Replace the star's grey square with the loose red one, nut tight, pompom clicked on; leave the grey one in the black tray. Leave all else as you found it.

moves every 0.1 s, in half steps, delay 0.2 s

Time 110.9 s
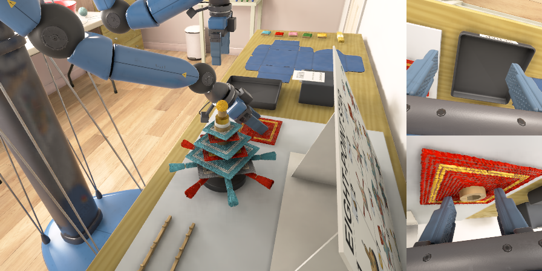C536 R536613411569571512483500599054e430533378 L510582462500600500530500595094e433546463

hold
R498496499 L500496500
R498484499e498486499 L500484500e500484500
R500472500e502468501 L500470500e500470500
R500466500e504462502 L498466499e498464499
R498474499e500472500 L498476499e498474499
L500490500
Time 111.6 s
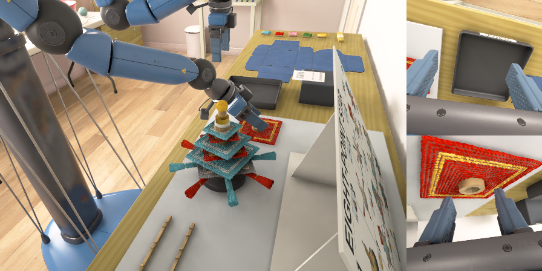C536 R536611411569571512483500599054e430530378 L510579462500600500530500595094e433542463

L500498500
hold
hold
hold
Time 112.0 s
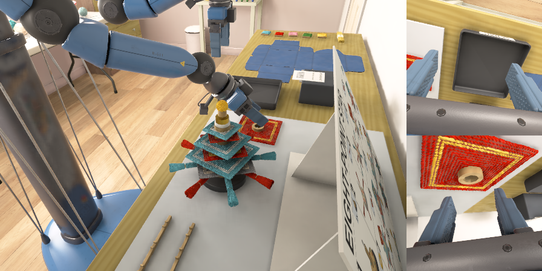C536 R536607411569571512483500599054e430526378 L510575462500600500530500595094e433539463

R486476496507504499516
R475450492517510497500
R462432487526516497500
R457418484531518499500
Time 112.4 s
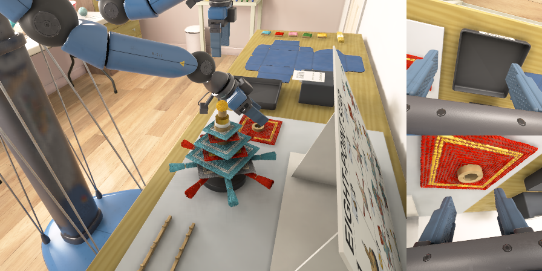C536 R536606411569571512483499599054e427528377 L510575462500600500530500595094e433539463

R450410483536520499500
R447396481540522499500
R441386481545522499500 L500496491499504497471
R437382479547522500500 L501490470499510493500
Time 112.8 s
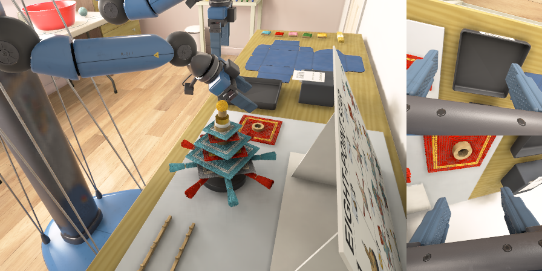C536 R526587407573566519497476597070e409537369 L510575462500600500530500595094e433539463

R435382474551524504500 L500480440499520488500
R432386466563526508500 L498468406497532488500
R431396454576528512500 L497464384496540489500
R433410442590532516500 L498464373497544492500
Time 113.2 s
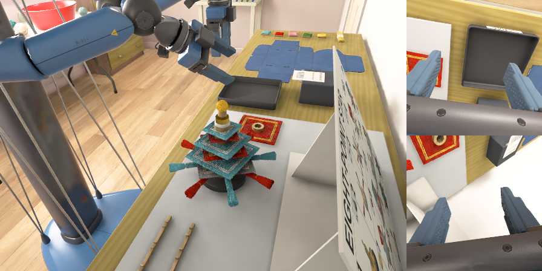C536 R514565403576560527511448585070e392540363 L510574457504600499535499593087e431539462

R437424432601532521500 L497468370496544494500
R441442428604528527500 L497474370498544495500
R447462424604524532500 L496480368499546497500
R456488420605520534500 L496484368499546497500
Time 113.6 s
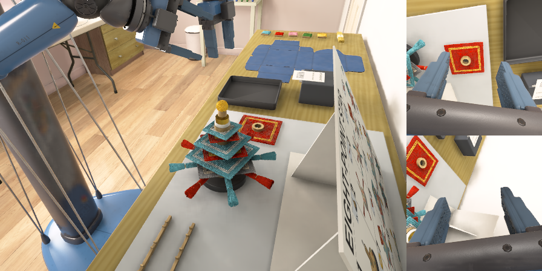C536 R497542390578544545536410526070e375540360 L509565428511599495565497576065e434538457

R470518417600514536500 L496488368501546498500
R488556417592508535500 L497494366503546499500
R505586420582506532500 L496500368502546501500
R514604429568502530500 L496506372503544499500
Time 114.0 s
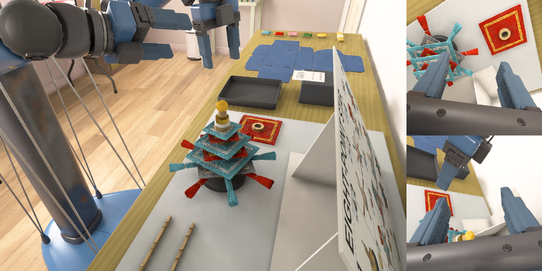C536 R487539373577523560556432453070e369539367 L508562399511599492587495549065e442535446

R521608441554498526500 L498506388503538499500
R524600454547496522500 L497504421501528498500
R527586471537496520500 L499502451501518498500
R531558499521496512500 L500502478
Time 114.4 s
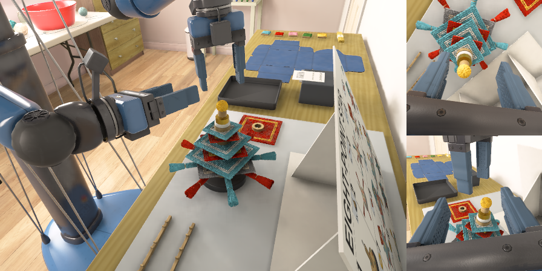C536 R490560358575505566566479428070e381540363 L507562371508599492598493518065e449528431

R530534521508498506500
R516514517
R504504506
hold
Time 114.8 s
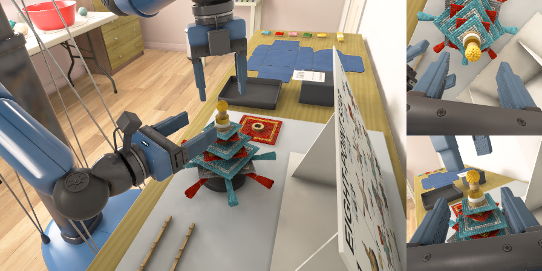C536 R496573355572499569569499428070e394540355 L507563364508599492599493510065e450526427

hold
R516506514499500502484 L499514502506500507480
R534514531 L498530504512500512500
R540514537 L500534504511500510500
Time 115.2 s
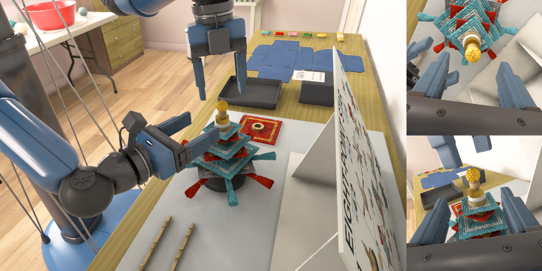C536 R497574356572499569569500428070e394540355 L507563365508599491599492511065e450526427

R535512534 L501532503507500508500
R528508529 L499526502505500504500
R522504524 L498518499
R512500512 L498510499
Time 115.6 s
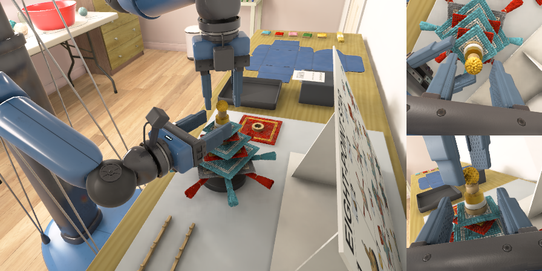C536 R505577363572500569569500428054e399539354 L507570365501600499599500510045e453523424

hold
hold
R500500500500500500460 L500500500500500500460
R500500500500500500460 L500500500500500500460
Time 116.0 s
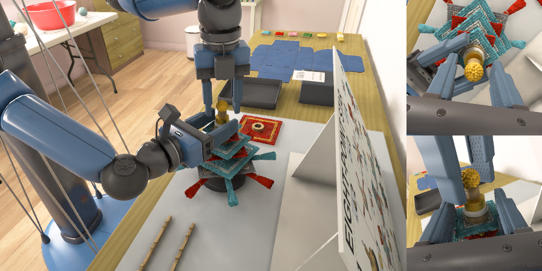C536 R508578367572500569569500428054e401539354 L507573365500600500599500510045e453523424

R500500500500500500460 L500498500500500500460
L500498500500500500461
hold
L500500500
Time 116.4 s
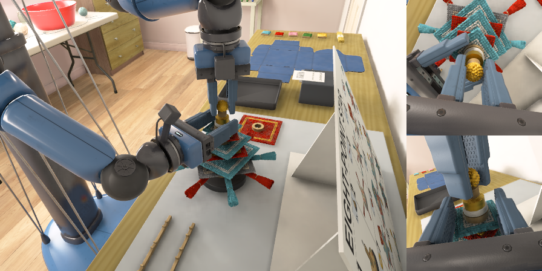C536 R508578367572500569569500428054e401539354 L506573365500600500599500510022e453523424

hold
R500500500500500500460
R500498500500500500466
hold
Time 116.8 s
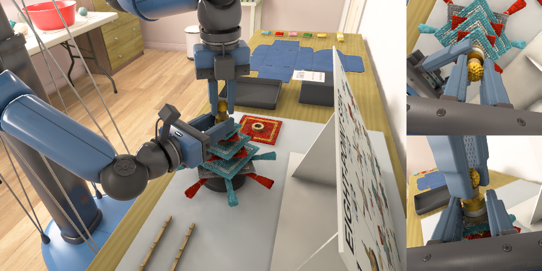C536 R508578366573500569569500427033e401539354 L506573365500600500599500510021e453523424

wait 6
R499498502
hold
hold
L500494500
L500490500
L500486500
L500482500
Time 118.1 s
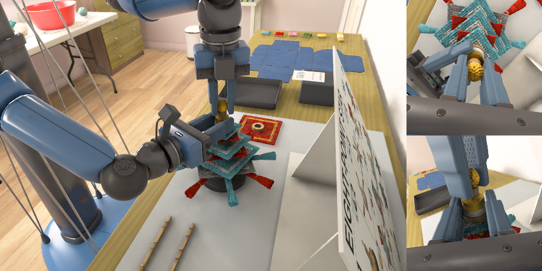C536 R508578366573500569569500427032e401539354 L506573365500600500599500510021e453523424

L499482502
L499488502
L499490502
L498490499
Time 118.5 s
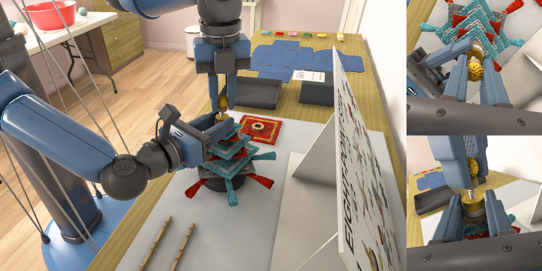C536 R508578366573500569569500427032e401539354 L507570365500600500599500510021e453523424

L498490499
L497490501
L499492502
hold
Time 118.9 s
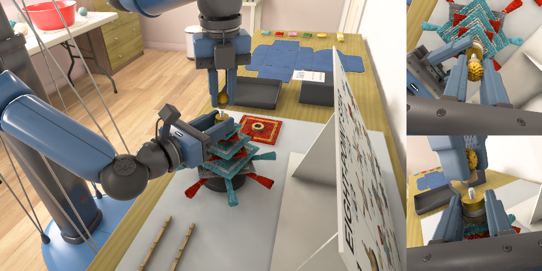C536 R508578366573500569569500427032e401539354 L507568365500600500599500510021e453523424

hold
hold
R499498502501500498522 L495500524
L493500552
L491508584
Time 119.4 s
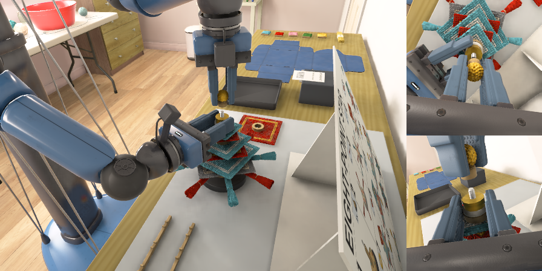C536 R508578366573500569569500427032e401539354 L507567365500600500599500510021e453523423

R496496498 L490522606
R481496484 L488546609
R463496467503500504460 L490566601
R444500456518500517460 L490580591
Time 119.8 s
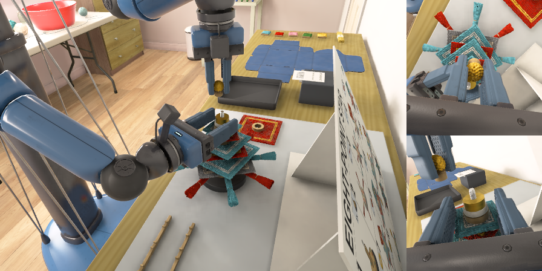C536 R508578366573499569569500427054e401539354 L505569382500600499599500510021e448530435

R434504453537500535460 L491586580
R437514464557500553500 L492588558
R446524479572500567464 L495588539
R454528489579500575500 L498590523
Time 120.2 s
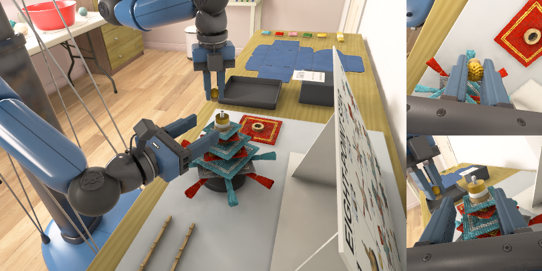C536 R498577359573500569568513428054e394540355 L503584401500600499599500510021e438537449

R461530495579500575500 L501586512
R466534497575500571500 L500568504
R470540499569500564500 L499546502
R479546503552500549500 L499530502
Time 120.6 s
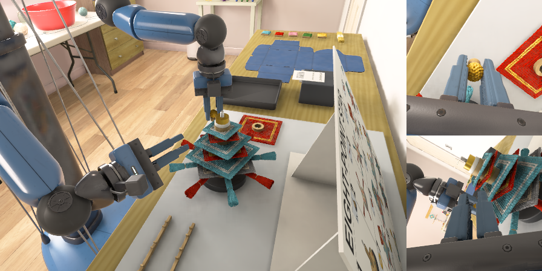C536 R486583354573500568543578454012e390540356 L502604408500600500599500510021e435538452

R491548505532500531500 L500520500
R501546507516500514500 L500510500
R507540508
R505524504
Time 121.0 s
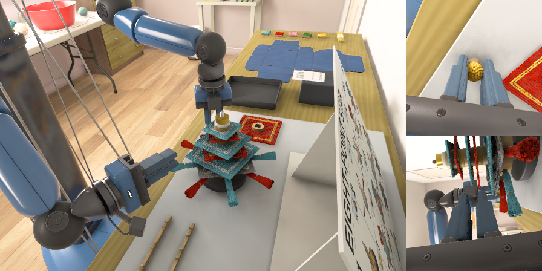C536 R481593355573499568502600498012e393540353 L502614409500600500599500510021e436537451

R502508501
hold
hold
L500498500500500500517
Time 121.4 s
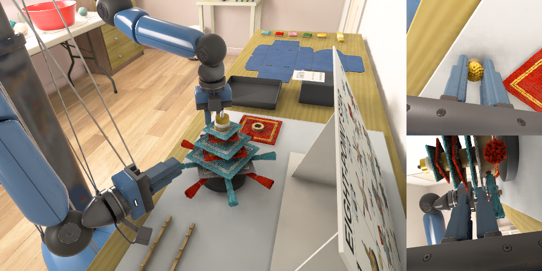C536 R482599356573499568501600500012e399538349 L502615409500600500599500510021e436537451

R500500500499500502500
hold
hold
hold
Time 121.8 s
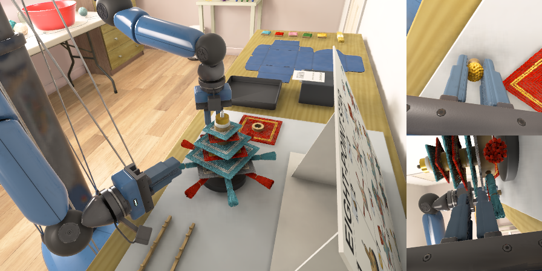C536 R482599356573500568500600500012e399538349 L502615409500600500599500510021e436537451

hold
R501498503 L500496500
R510500511 L500476500
R521500521 L499450497500504500500
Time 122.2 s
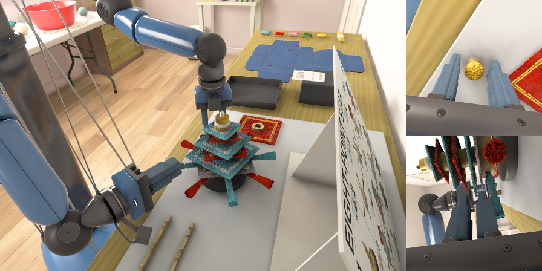C536 R482599356573500568500600500012e399539349 L502614409500600500599500510038e436537451

R526500524 L502418487500518500500
R523500522 L503396475500538500500
R518500517 L504396455502568501500
R514500513 L505406438502594501500
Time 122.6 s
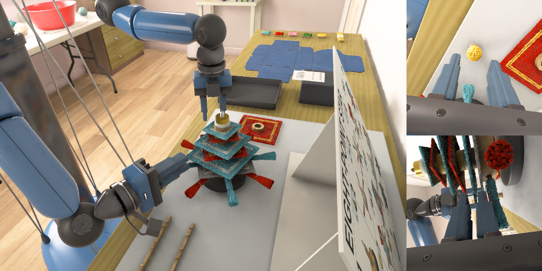C536 R486599359573500568500600500012e401538349 L502604408500600500600500504038e435538452

R507500508 L508418431502604501500
L508428431499606502500
R500500500 L506442432499606502500
R500500500500500500488 L506456432500606500500
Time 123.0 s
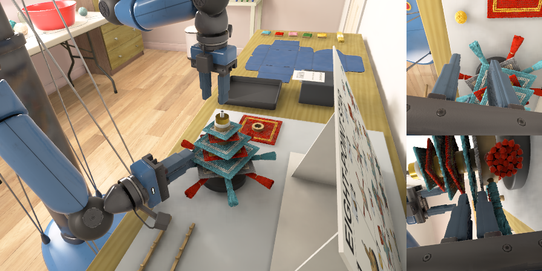C536 R489599363573500568500600500012e402538350 L503583396501600500583500444038e441535445

L506468432500606500500
L507478433500606500500
L507486433500602500500
L508492437500594500500
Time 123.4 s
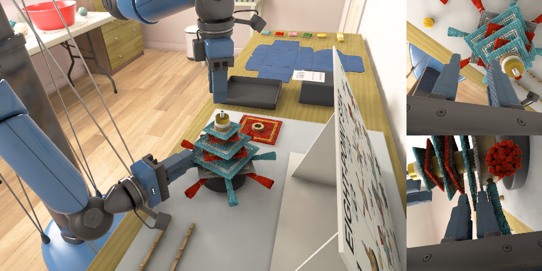C536 R489599363573500568500600500012e402538350 L505572379500600500505500400038e448530434

L504508453498574499500
L503524470497550501500
L500532487499526502500
L500530496500510500500
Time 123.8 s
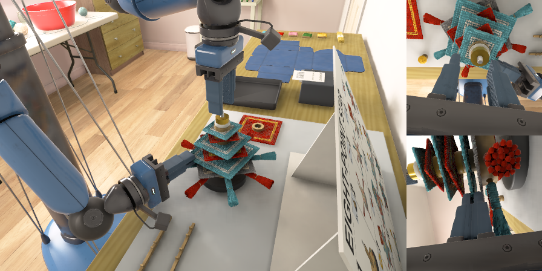C536 R489600363573500568500600500003e402538350 L506572367500600500445500416038e452524425

L500520500
L500506500
hold
hold
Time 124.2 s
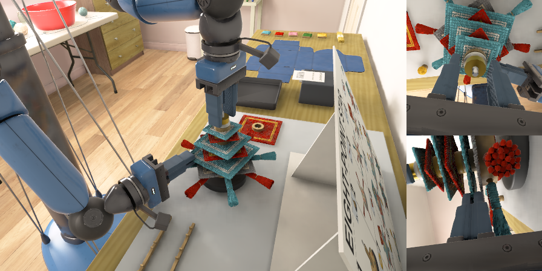C536 R489600363573500568500600500003e402538350 L507578365500600500438500421038e453523424

hold
hold
L499500497500500500462
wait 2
L500498500
hold
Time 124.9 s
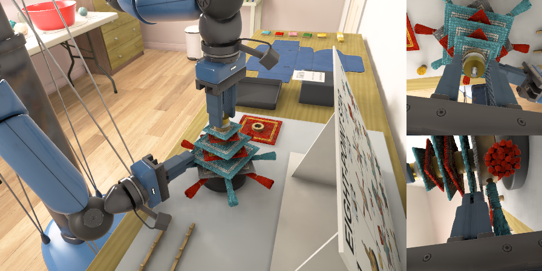C536 R489600363573500568500600500003e402538350 L506578365500600500439500421028e453523424

hold
L500498500500492500500
L500498500500460500500
L500498500500424500500
L500498500500402500500
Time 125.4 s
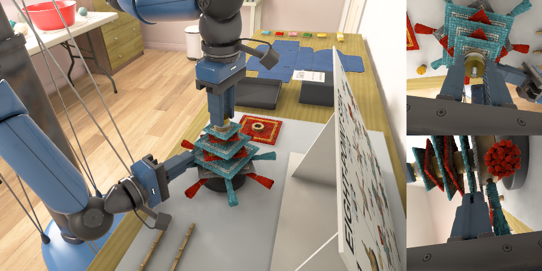C536 R489600363573500568500600500003e402538350 L506578365500600500439500421027e453523424

L500498500500390500500
L500498500500384500500
L500498500501382498500
L500498500501382498500
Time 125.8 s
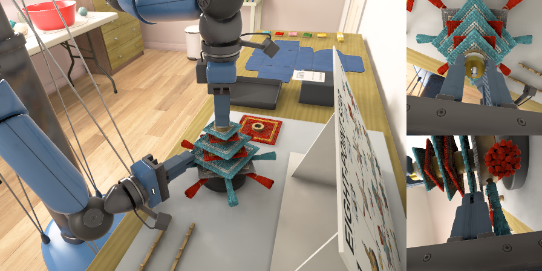C536 R489599363573500568500600500003e402538350 L506578365500600500506500400027e453523424

L500498500500382500500
L500498500500382500500
L500498500500384500500
L500498500500384500500
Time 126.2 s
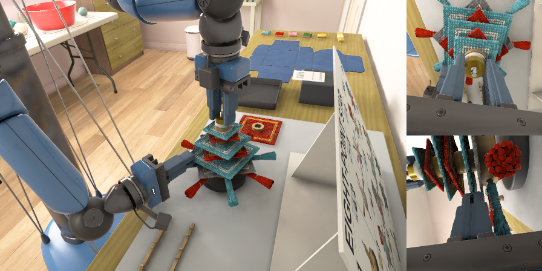C536 R489599363573500568500600500003e402538350 L506578365500600500582500443027e453523424

L500498500500382500500
L500498500500382500500
L500498500500382500500
L500498500500384500500
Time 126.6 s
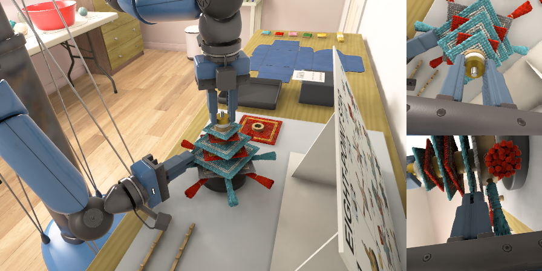C536 R489599363573500568500600500003e402538350 L506578365500600500599500517027e453523424

L500498500500384500500
L500498500500382500500
L500498500500382500500
L500498500500382500500
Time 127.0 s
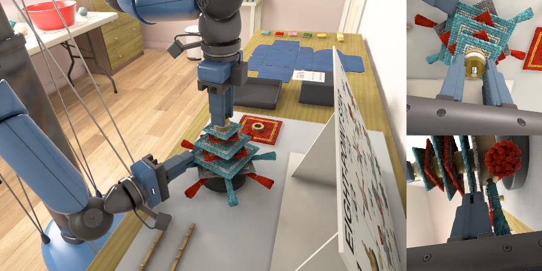C536 R489599363573500568500600500003e402538350 L506578365500600500538500592027e453523424

L500498500500382500500
L500498500500382500500
L500498500500384500500
L500498500500384500500
